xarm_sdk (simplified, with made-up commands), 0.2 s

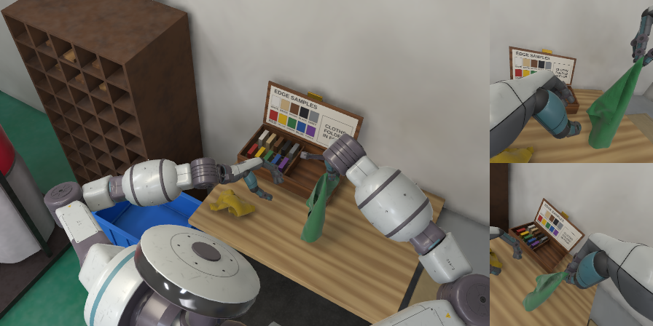R 687 -49 393, 1 0 -100, 97 25 1, 0, tips 20 49 154, 31 61 154, 7 61 154. L 650 130 238, 14 -72 -68, -99 -5 -15, 50, tips 22 -23 153, 30 -94 154, 6 -93 155. Base. Camera -220 -305 1524, 54 34 -77, 52 -85 -1
right.set_servo_cartesian([687.1, -48.7, 393.2, 179.6, -0.1, 104.7])
right.set_gripper_position(0)
right.move_thumb(20.0, 48.8, 153.8)
right.move_index(31.1, 60.9, 154.4)
right.move_middle(6.9, 60.8, 154.3)
left.set_servo_cartesian([650.3, 130.4, 238.0, -167.9, -46.2, -95.8])
left.set_gripper_position(360)
left.move_thumb(21.6, -22.5, 153.1)
left.move_index(30.1, -93.6, 154.5)
left.move_middle(5.7, -92.9, 154.6)
base.move(0.0, 0.0, 0.0)

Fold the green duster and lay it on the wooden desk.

right.set_servo_cartesian([687.2, -48.9, 393.1, 179.7, -0.1, 104.7])
right.move_thumb(25.8, 83.4, 138.6)
right.move_index(27.9, 39.4, 144.5)
right.move_middle(6.7, 50.3, 148.3)
left.set_servo_cartesian([645.2, 128.7, 226.1, -167.2, -54.8, -92.3])
left.set_gripper_position(359)
left.move_thumb(21.5, -22.8, 152.9)
left.move_index(29.4, -94.1, 154.5)
left.move_middle(5.7, -93.1, 154.6)
base.move(0.1, 0.1, 0.0)
